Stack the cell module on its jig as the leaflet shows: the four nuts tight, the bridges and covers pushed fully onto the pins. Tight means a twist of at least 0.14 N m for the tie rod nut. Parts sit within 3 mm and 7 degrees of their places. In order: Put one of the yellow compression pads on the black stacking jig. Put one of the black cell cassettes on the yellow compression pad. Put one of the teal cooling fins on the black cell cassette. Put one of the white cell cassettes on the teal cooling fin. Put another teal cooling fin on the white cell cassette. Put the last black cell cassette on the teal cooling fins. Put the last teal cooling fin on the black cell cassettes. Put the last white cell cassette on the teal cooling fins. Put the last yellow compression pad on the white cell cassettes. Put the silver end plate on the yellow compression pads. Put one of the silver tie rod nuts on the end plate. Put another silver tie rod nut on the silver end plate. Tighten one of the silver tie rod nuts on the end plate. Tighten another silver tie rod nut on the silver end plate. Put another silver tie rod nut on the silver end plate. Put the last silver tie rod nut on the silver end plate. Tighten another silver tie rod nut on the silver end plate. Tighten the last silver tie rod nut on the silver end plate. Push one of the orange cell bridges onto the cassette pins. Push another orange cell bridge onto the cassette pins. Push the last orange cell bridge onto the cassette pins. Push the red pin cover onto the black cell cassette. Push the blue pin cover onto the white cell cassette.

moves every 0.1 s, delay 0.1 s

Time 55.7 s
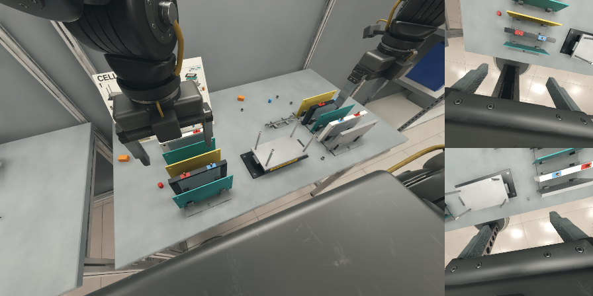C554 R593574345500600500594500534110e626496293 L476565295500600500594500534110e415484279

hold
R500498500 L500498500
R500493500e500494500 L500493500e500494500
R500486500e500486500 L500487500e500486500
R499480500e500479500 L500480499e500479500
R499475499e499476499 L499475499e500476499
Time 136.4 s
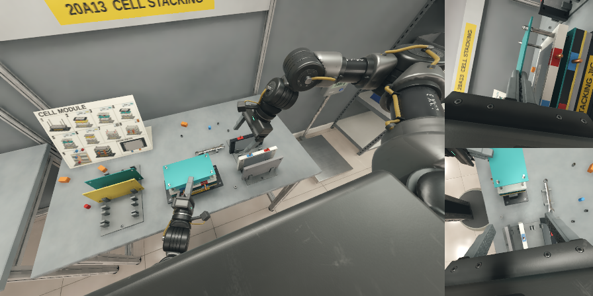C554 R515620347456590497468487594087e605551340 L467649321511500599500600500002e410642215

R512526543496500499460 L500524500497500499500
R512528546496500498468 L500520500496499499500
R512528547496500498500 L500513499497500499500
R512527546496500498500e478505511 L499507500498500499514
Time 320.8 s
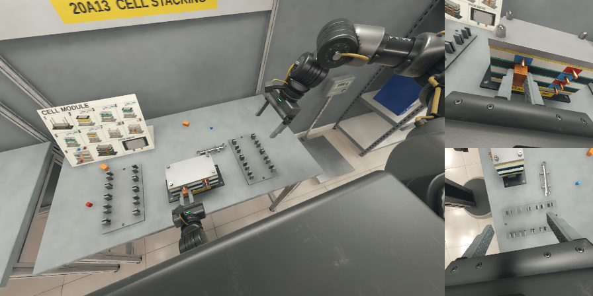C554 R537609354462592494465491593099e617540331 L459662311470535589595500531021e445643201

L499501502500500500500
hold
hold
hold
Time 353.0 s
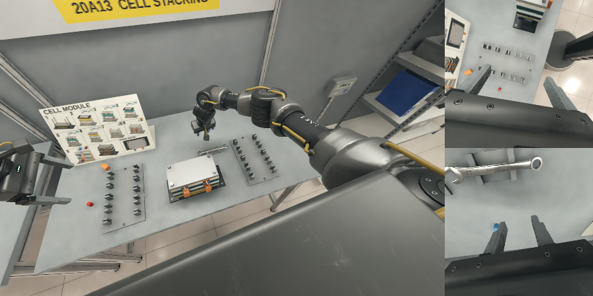C554 R472665395486594531409500459046e532580345 L387609299532592521535509407100e340552230

R497500500 L497501499 B515501551
L497501499 B517501560
R497500499 B520501568
B521501573
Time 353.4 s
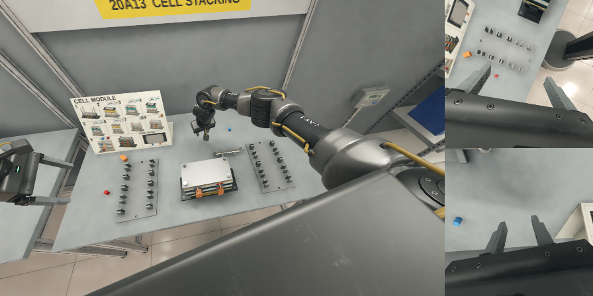C554 R471665395486594531409499459046e532580345 L387609299532592521535509407100e340552229

B522502579
L500500499 B522502579
B523502580
B523502576
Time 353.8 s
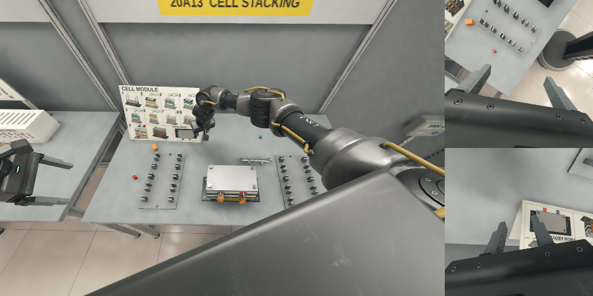C554 R471665395486594531409499459046e531580345 L387609299532592521535509407100e340552229

B522502574
B519501566
B517501558
B514501549
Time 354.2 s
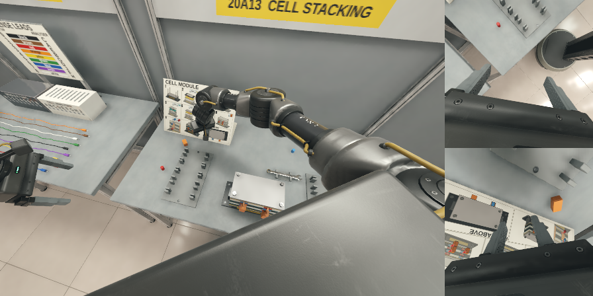C554 R471666395486594530409500459046e532580345 L387610298532592521535509407100e341552229

R502499500 L502499500 B511501540
R502499500 B507501527
B504500513
R503500500 L502499501
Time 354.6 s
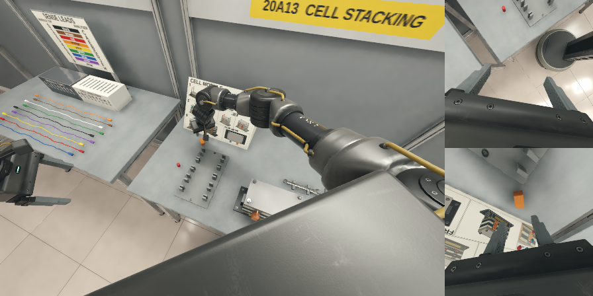C554 R471665395486594531409500459046e532580345 L387610299532592521535509407100e341552230

hold
R502500500
hold
hold
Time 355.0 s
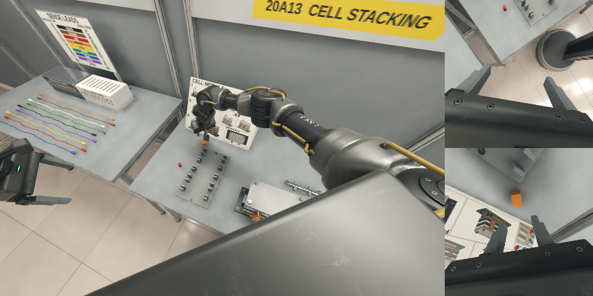C554 R471665395486594531409500459046e532580345 L387609299532592521535509407100e340552230

R500499500
R501499499
R503503499
R503510499
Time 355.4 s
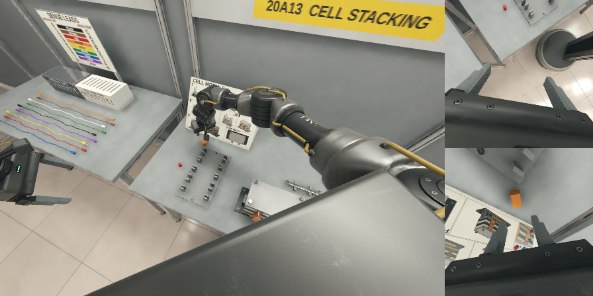C554 R472665395486594531409500459046e533580345 L387610299532592521535509407100e340552230

R502519499
R500523499
R500521499
R500513500501500500500
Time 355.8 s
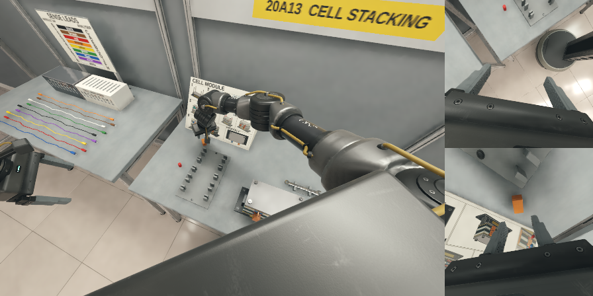C554 R472671395486594530409500459046e531583344 L387609299532592521535509407100e340552230

R501506500
hold
hold
R500500500
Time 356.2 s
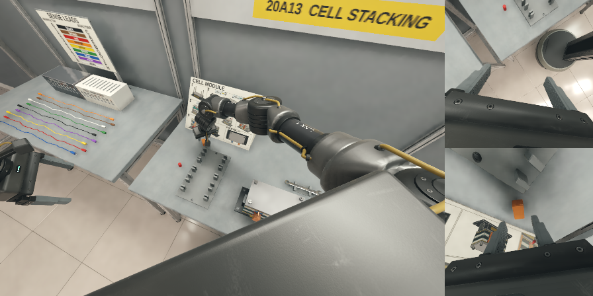C554 R472675395486594531409500459046e530585343 L387609299532592521535509407100e340552230

hold
R499502500500502500489
R499505499500504499500
R499511499500506499500
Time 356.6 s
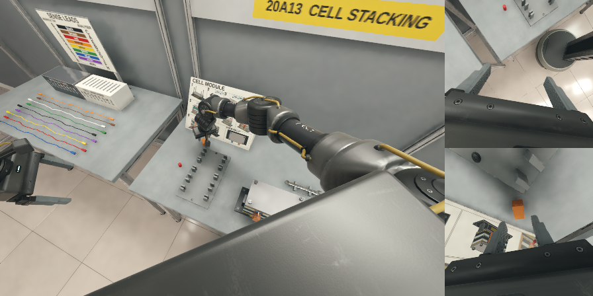C554 R472675395487594531408500461042e530586342 L387609299532592521535509407100e340552230

R498516499500508500500
R499519499500508500500
R499519499500505500500
R500514500500502500500
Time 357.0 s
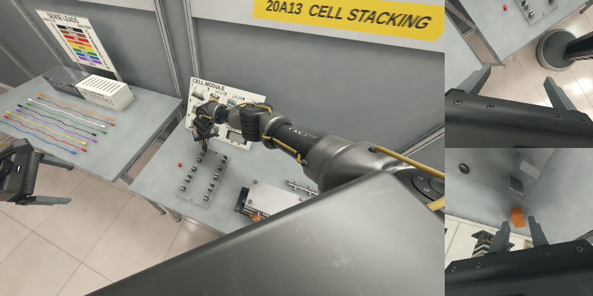C554 R472682394490594532405501470035e524589339 L387609299532592521535509407100e340552230

R500510500
R500506500
hold
hold
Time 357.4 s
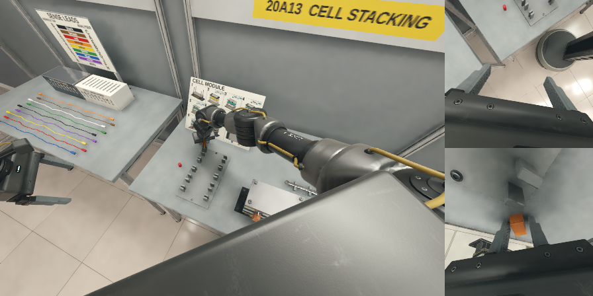C554 R472686394490594532404500471035e520591336 L387609299532592521535509407100e340552230

hold
R501499500500500500465
hold
R500500500
hold
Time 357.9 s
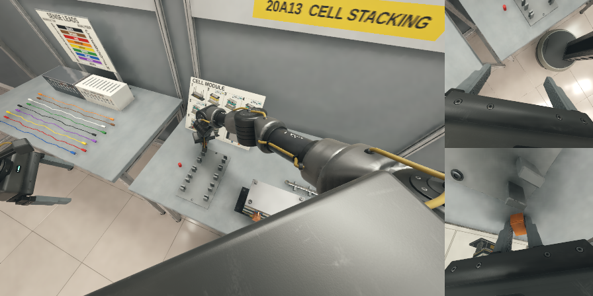C554 R472685394490594532404500471022e520591336 L387609299532592521535509407100e340552230

hold
hold
hold
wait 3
Re497496501
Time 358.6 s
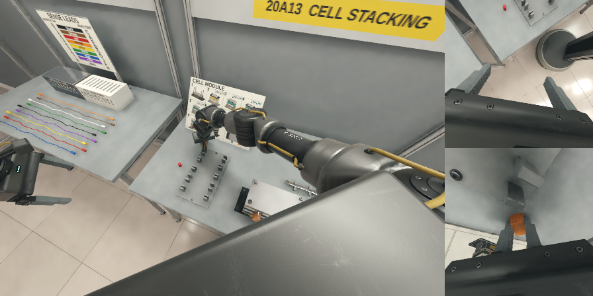C554 R472685395490594532404500471021e520591336 L387609299532592521535509407100e340552230

R500499500
R500494500
R500486498
R501476495500500502500
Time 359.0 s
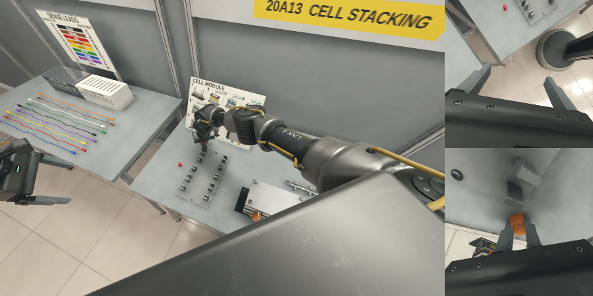C554 R472684394491594532404500471021e520590337 L387609299532592521535509407100e340552230

R501471486499500505500
R500471473497500511500
R499474460496500516500
R500476450495500520500
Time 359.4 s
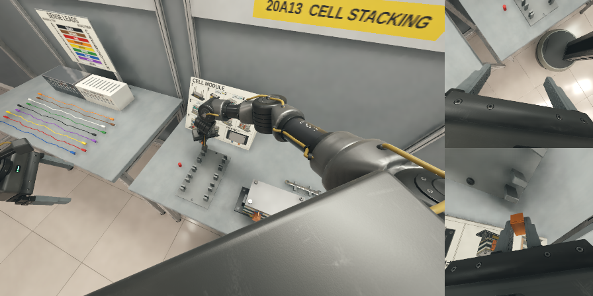C554 R471673387482593531405491471021e534585344 L387609299532592521535509407100e340552230

R500476444494500522500
R499476441493501524500
R498475441492502525500
R497474442490504527500
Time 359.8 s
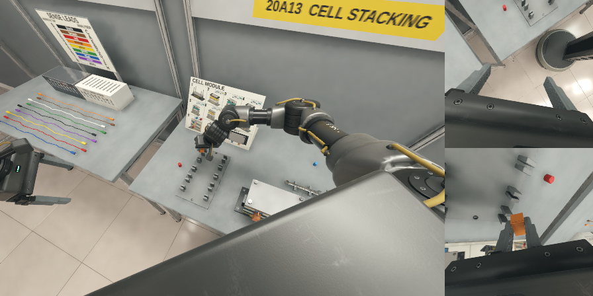C554 R471664366455586525411462473021e560589345 L387609299532592521535509407100e340552230

R496473442488505529500
R497473445487507529500
R498472447487508529500
R499472452486509528500
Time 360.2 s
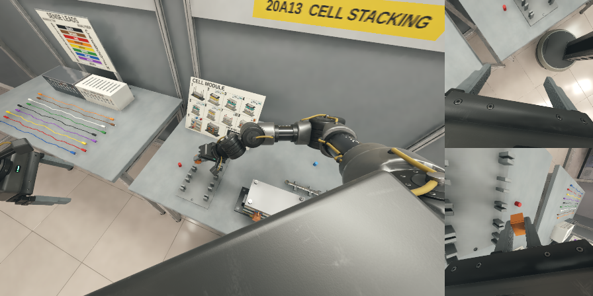C554 R469653344428567518430429488021e581599336 L387609299532592521535509407100e340552230

R499472457485511527500
R500473461484512526500
R501474464484513525500
R503475468483514525500e517530454
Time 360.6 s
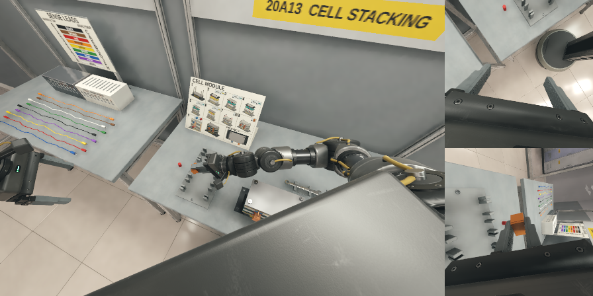C554 R469643327412543519459410513021e594610321 L387609299532592521535509407100e340552230

R504477472483515524500e512530452
R505479477482517523500e507531450
R506482481482518521500
R507483483481518520500
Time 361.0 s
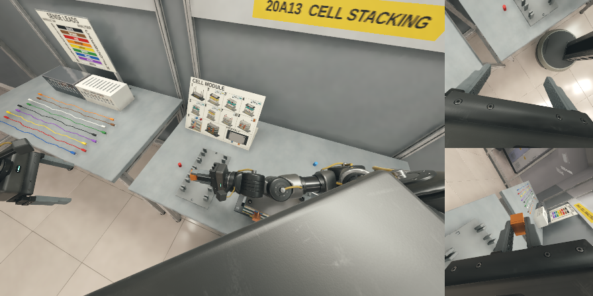C554 R471634316407520530493408539021e599621304 L387609299532592521535509407100e340552230

R507484483481518520500
R508487486481519519500
R509490489481520518500
R509493492481520516500
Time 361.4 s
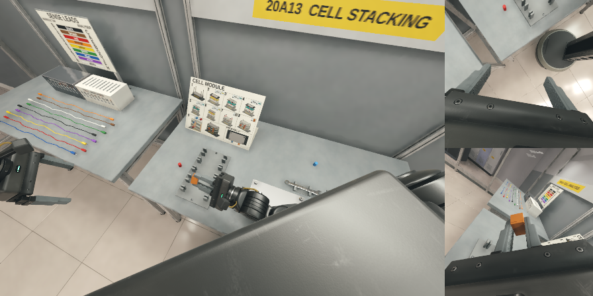C554 R474628310413506549528424559021e597632282 L387609299532592521535509407100e340552230

R510495493480521515500
R510497494480521515500
R510499495480521514500
R510502496480521513500
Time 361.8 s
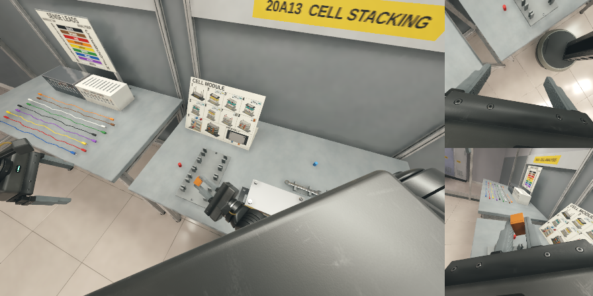C554 R477626308428505570559450564021e588639258 L387609299532592521535509407100e340552230

R509506498480522512500
R509509500479523511500e455500448
R508512502479523510500
R508512502479521509500
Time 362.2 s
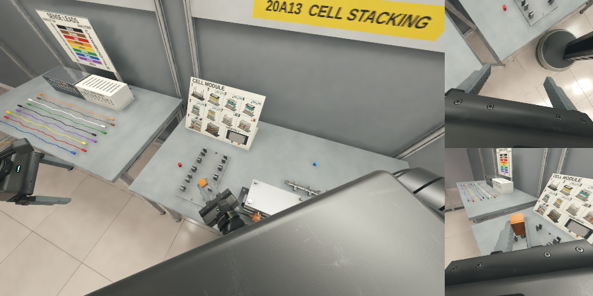C554 R481628307450516585582478553021e573641236 L387609299532592521535509407100e340552230

R508512501481520509500
R506509500485516507500
R504506500490511504500
R503503500495505502500
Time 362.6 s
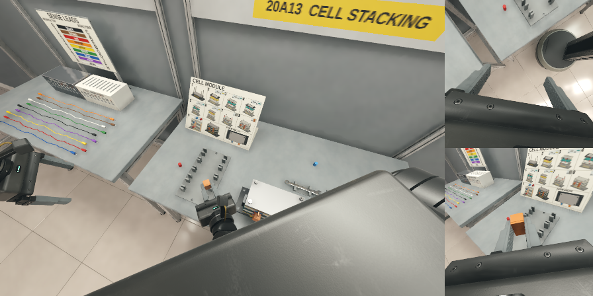C554 R484633307469532589594498534021e556638222 L387610299532592521535509407100e340552230

hold
hold
R500500500500500500500
hold
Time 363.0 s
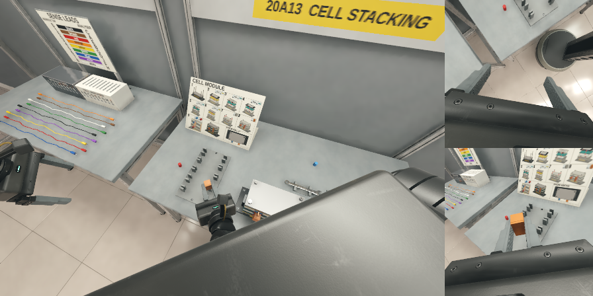C554 R484633307471534589595500531021e552637220 L387609299532592521535509407100e340552230

B499500497
B497500489
B493500476
L502499501 B490500463
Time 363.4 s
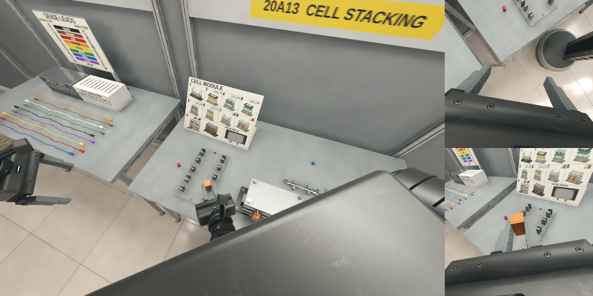C554 R484633307471534589595500531021e552637221 L387610299532592521535509407100e340552229

R502500500 B486501452
R502500500 B483501442
B481501434
R501499499 L501500500 B479501427
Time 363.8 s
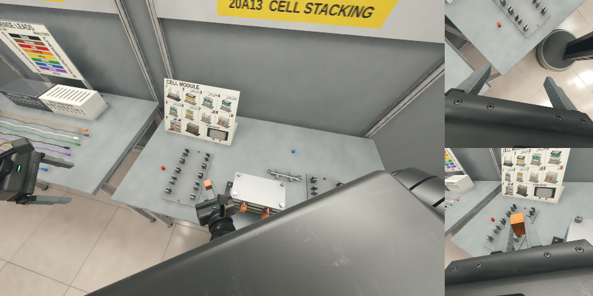C554 R484633307471534589595500531021e552637222 L387609299532592521535509407100e340552227

B478502423
B477502421
B477502419
R501500500 B478502423
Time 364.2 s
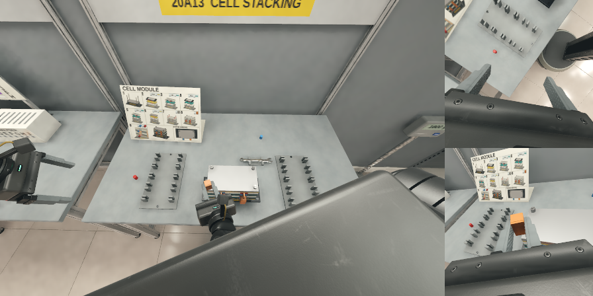C554 R485633307471534589595500531021e552637222 L387610300532592521535509407100e340552227

B479502426
B480501432
B482501439
B485501449
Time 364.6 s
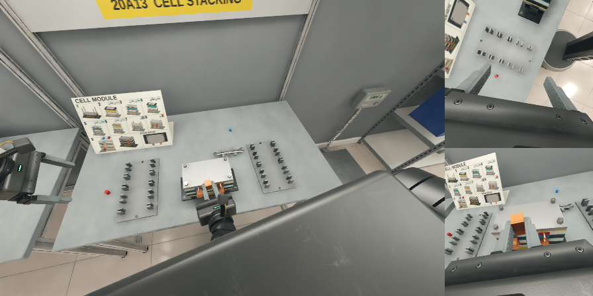C554 R485633307471534589595500531021e552637222 L387609300532592521535509407100e340552228

R499500500 B488501459
L499500500 B491501471
B495500484
R498499500 L498500498
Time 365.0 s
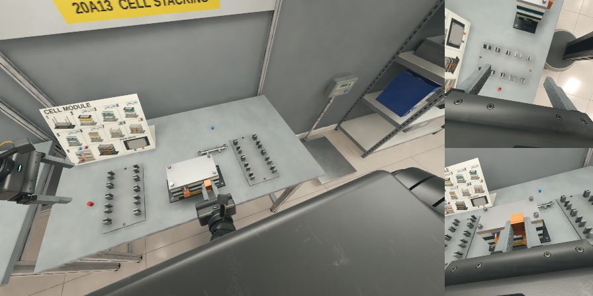C554 R484633307471534589595500531021e552637221 L387609300532592521535509407100e340552230

hold
R499500500
hold
hold
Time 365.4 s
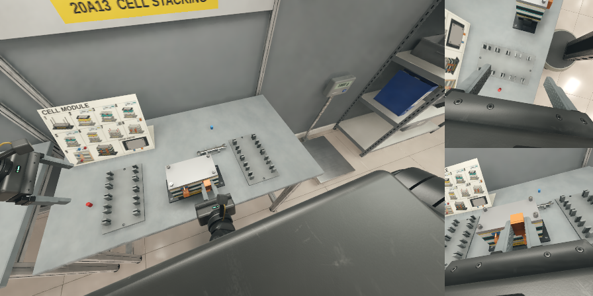C554 R484633307471534589595500531021e552637220 L387610299532592521535509407100e341552230

hold
hold
hold
R500504500
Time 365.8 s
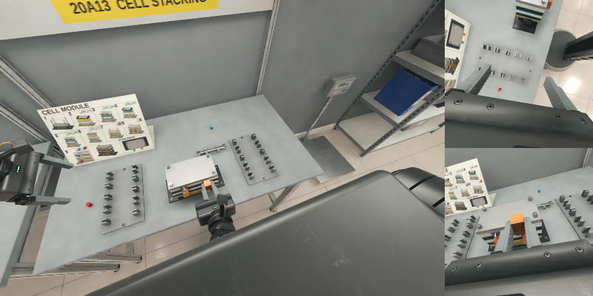C554 R484633307471534589595500531021e552637220 L387609299532592521535509407100e340552230

R500510499
R501524499
R501536500
R500545502
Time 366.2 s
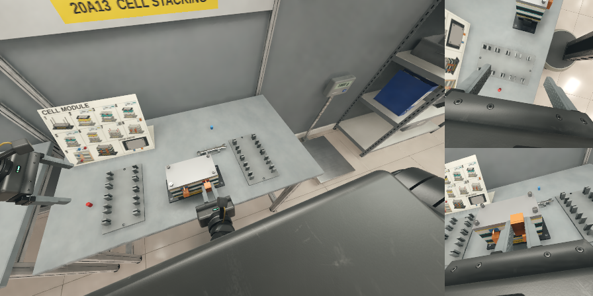C554 R484639307471534589595500531021e555637221 L387609299532592521535509407100e340552230

R499545505
R498536509
R497524511
R497512509
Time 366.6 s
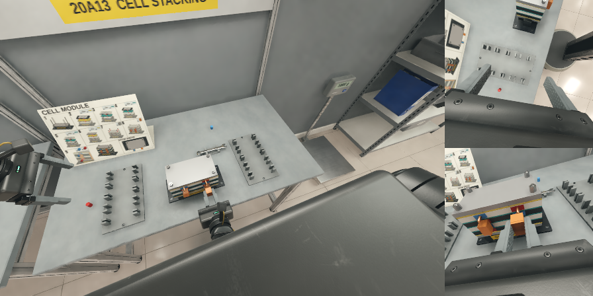C554 R484655310471534590595500531021e561639227 L387609299532592521535509407100e340552230

R498505506
hold
hold
hold
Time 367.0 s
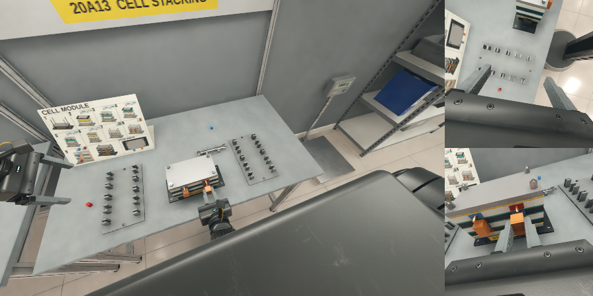C554 R483657312471534589595500531021e560640230 L387609299532592521535509407100e340552230

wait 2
R500500501
R499499503
R498499504
R498499505
R498500505
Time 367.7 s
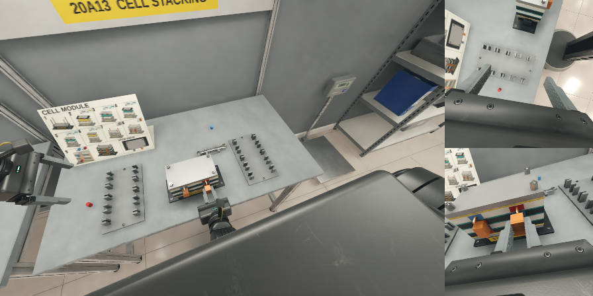C554 R483657313471534589595500531021e560641230 L387609299532592521535509407100e340552230

R498500505e499502508
R498500505
R499500506
R499501506
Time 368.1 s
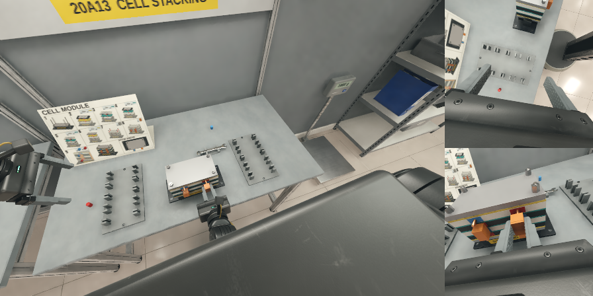C554 R482657315471534589595500531021e559641233 L387610299532592521535509407100e340552230

R499501505
R498501505
R498501505
R498501505
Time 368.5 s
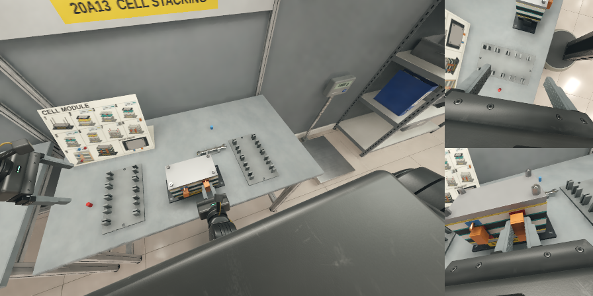C554 R481657317471534589595500531021e558642235 L387610299532592521535509407100e340552230

R499501505
R498501506
R498501506
R498501507
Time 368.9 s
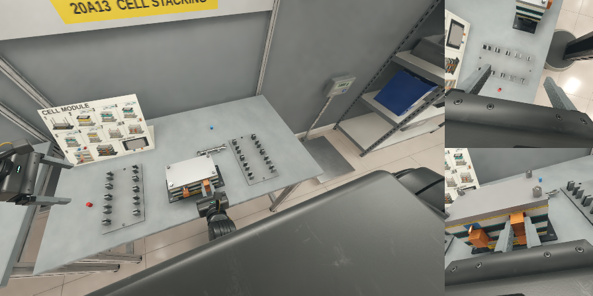C554 R481657319471534589595500531021e558642236 L387610299532592521535509407100e340552230

R498501508
hold
R499501502
hold
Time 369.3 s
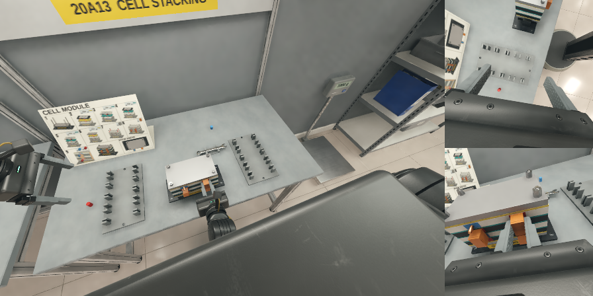C554 R480657319471534589595500531021e557642237 L387609299532592521535510407100e340552231

hold
hold
hold
hold
